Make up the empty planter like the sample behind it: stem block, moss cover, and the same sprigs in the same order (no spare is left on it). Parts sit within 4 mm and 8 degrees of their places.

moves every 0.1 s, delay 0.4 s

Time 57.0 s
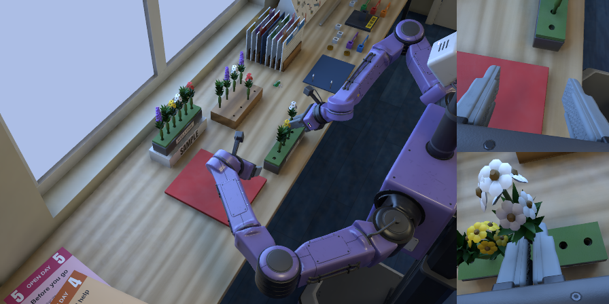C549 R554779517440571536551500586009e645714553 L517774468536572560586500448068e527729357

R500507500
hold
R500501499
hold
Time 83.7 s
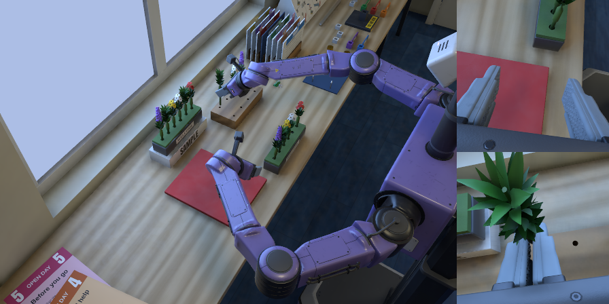C549 R494775557439571536550500587009e611723533 L517774468536572560586500448068e527729357

R563498470500501499500
R563500470
R563500470500502499500
R563500470e541483510
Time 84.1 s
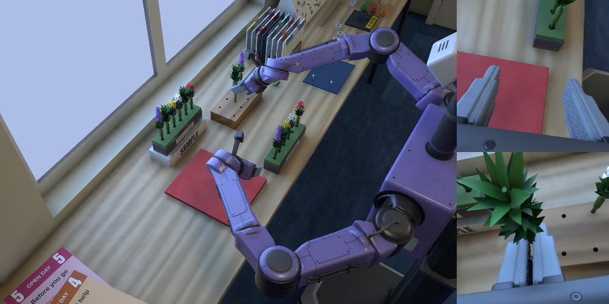C549 R512768549438570535549500587009e627711543 L517774468536572560586500448068e527729357

R563499471500502499500
R562501471
R556510472
R548521475
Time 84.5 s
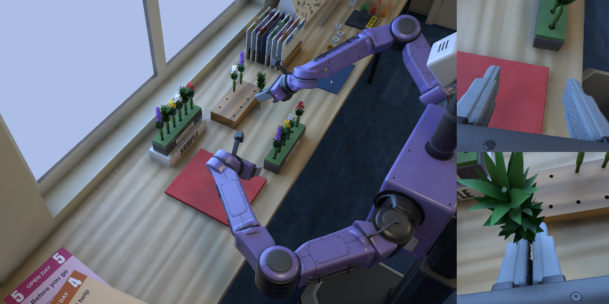C549 R533767538439570536551500586009e642704548 L517774468536572560586500448068e527729357

R534530481
R521532488499500499500
R509523494
R503512498
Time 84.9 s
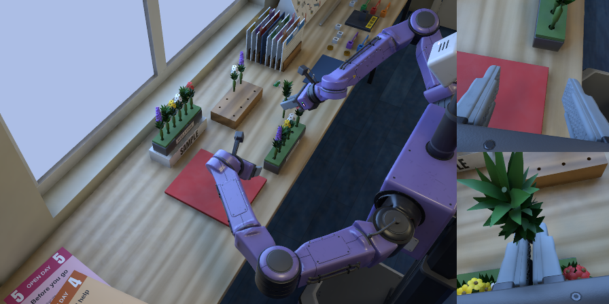C549 R553770528439570537551500586009e653702550 L517774468536572560586500448068e527729357

R501503499500499500500
hold
hold
R500504500
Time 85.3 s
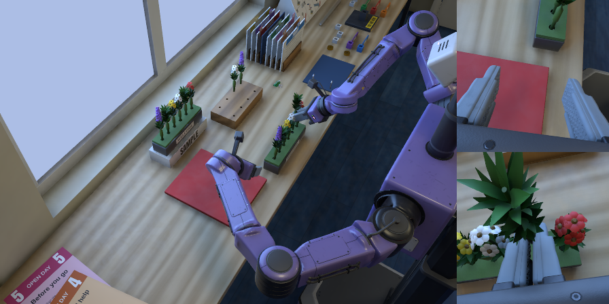C549 R558778525440571536551500586009e653705551 L517774468536572560586500448068e527729357

R500509501
R500513500
R501513500500501500500
R501512500
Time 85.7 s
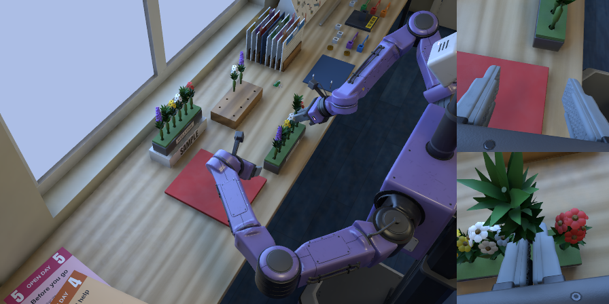C549 R558779525439571536551500586009e653705551 L517774468536572560586500449068e527729357

R500511500
R500507500
hold
hold
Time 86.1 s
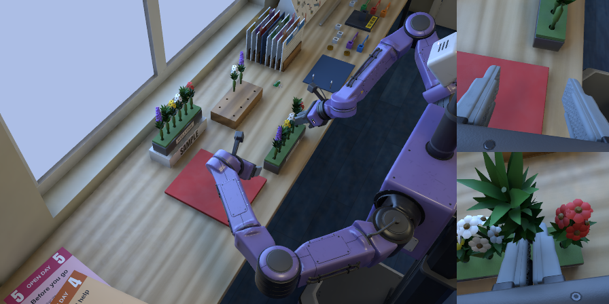C549 R559783525440571536551500586009e651706552 L517774468536572560586500449068e527729357

hold
hold
R500505500
R500510500
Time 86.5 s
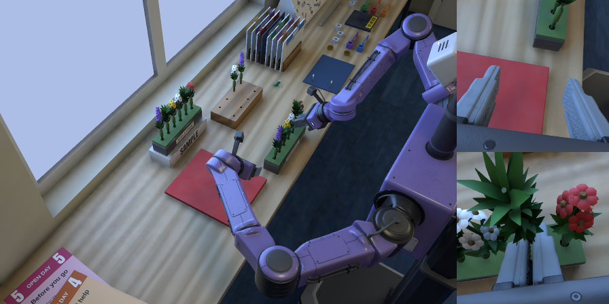C549 R558785525440571536551500586009e650707552 L517774468536572560586500449068e527729357

R500515500
R500516500
R500515500
R501513500500499500500
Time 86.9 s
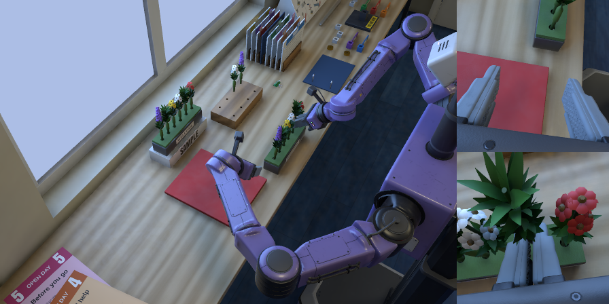C549 R558786525439571536551500586009e649708552 L517774468536572560586500449068e527729357

R501509500
R501505500500500500504
R500501500500500500500
hold
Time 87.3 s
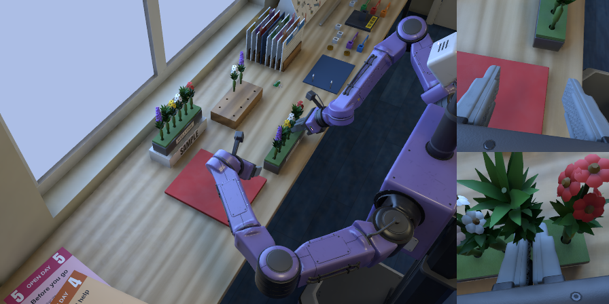C549 R558791525440571536551500586009e647710552 L517774468536572560586500449068e527729357

hold
hold
hold
hold
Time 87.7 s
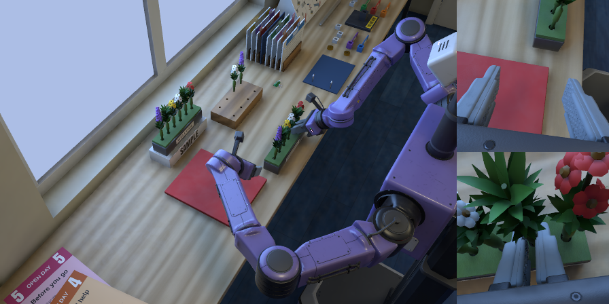C549 R559793525439571536551500586013e647711552 L517774468536572560586500449068e527729357

hold
hold
hold
hold
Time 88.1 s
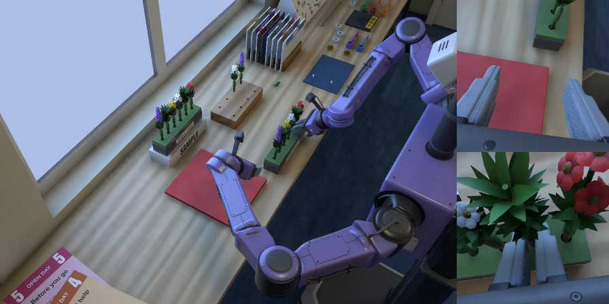C549 R559793525439571536551500586013e647711552 L517774468536572560586500449068e527729357

hold
hold
hold
hold
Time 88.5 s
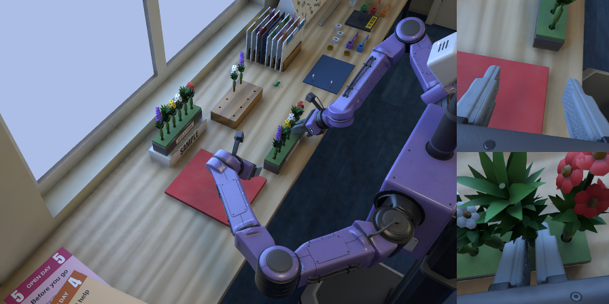C549 R559792525439571536551500586013e647711552 L517774468536572560586500448068e527729357

R510498494500500500505
R519496490
R527496492
R527496501500500500532
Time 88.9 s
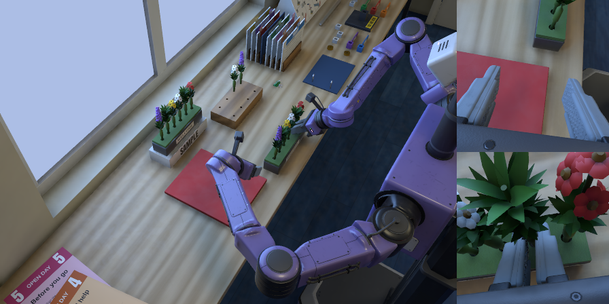C549 R559792525439571536551500586013e647711552 L517774468536572560586500448068e527729357

R527498519
R527499535
R529500547
R530500551
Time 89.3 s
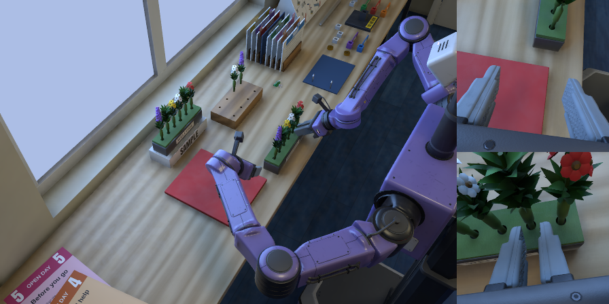C549 R566791523439571536551500586047e652710553 L517774468536572560586500448068e527729357

R530500551
R528500548
R523500539
R517500528
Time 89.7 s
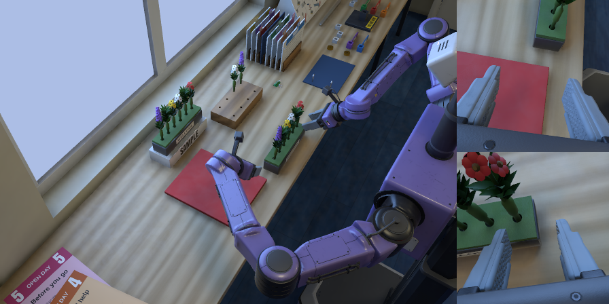C549 R576791537439571536551500586050e675716555 L517774468536572560586500448068e527729357

R509500516
hold
hold
R500500500
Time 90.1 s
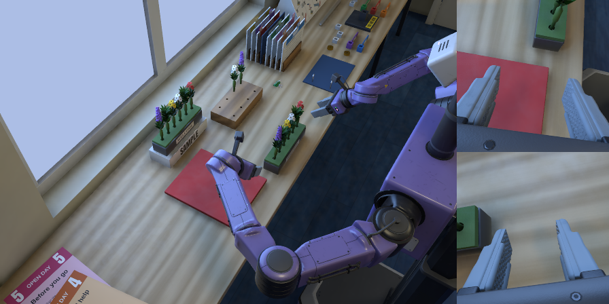C549 R584791551439571536551500586050e697730551 L517774468536572560586500448068e527729357

hold
hold
hold
hold
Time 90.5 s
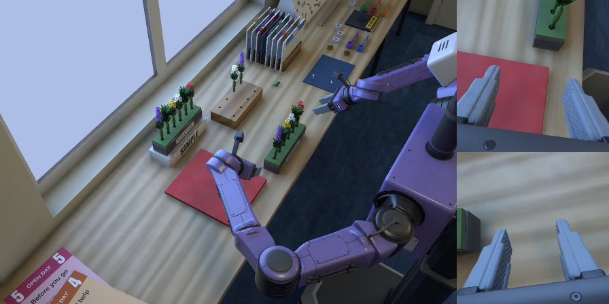C549 R585791553439571536551500586050e699733550 L517774468536572560586500449068e527729357

hold
hold
hold
hold
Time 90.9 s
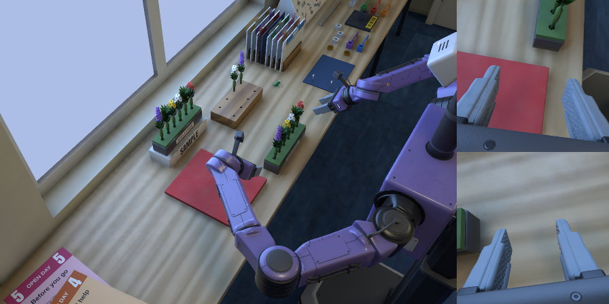C549 R585791553439571536551500586050e699733550 L517774468536572560586500449068e527729357

hold
hold
hold
hold
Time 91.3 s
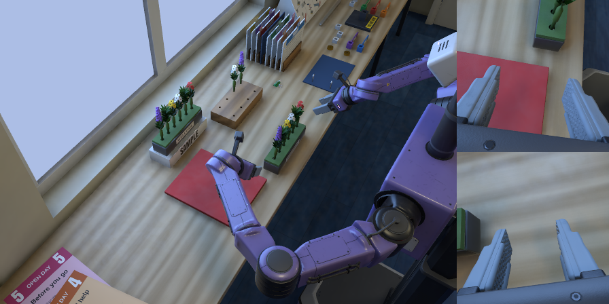C549 R585791553439571536551500586050e699733550 L517774468536572560586500448068e527729357

done
